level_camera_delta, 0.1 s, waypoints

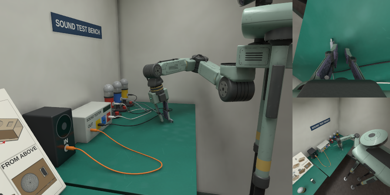R 86 316 956, 24 97 10, -88 26 -39, 20. Base. Camera 1145, 0 22 98, 100 1 0

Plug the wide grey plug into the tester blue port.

R512507505503500494500 B500500500
